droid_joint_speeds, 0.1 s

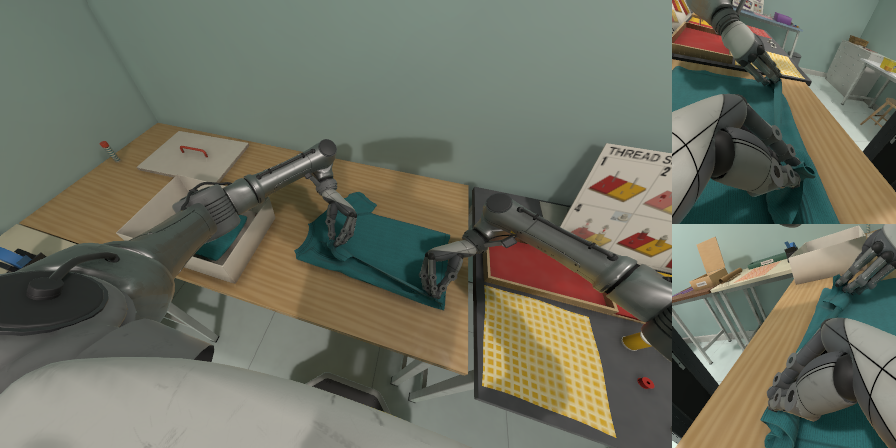R joints 49 43 -63 86 126 -82 -33, 449 -135 45, -79 0 -62, 0 100 0, 0, tips 17 45 135, 24 52 135, 9 57 136, -11 51 132. L joints 45 33 -42 70 113 -102 -33, 513 152 53, -79 0 -62, 0 100 0, 0, tips 17 -44 136, 26 -58 136, 6 -57 136, -11 -51 131. Torso joints 743. Base. Head 18 52. Camera 128 23 654, 58 19 -79, 31 -95 0

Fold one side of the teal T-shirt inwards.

[0.00, 0.00, 0.00, 0.00, 0.00, 0.00, 0.00, 1.00, 0.000, 0.000, 0.000, 0.000, 0.000, 0.000, 0.000, 0.000, 0.000, 0.000, 0.000, 0.000, 0.00, -0.01, 0.00, -0.04, -0.02, -0.01, -0.04, 1.00, 0.000, 0.000, 0.000, 0.000, 0.000, 0.000, 0.000, 0.000, 0.000, 0.000, 0.000, 0.000, 0.000, 0.000, 0.000, 0.00, 0.00, 0.00]
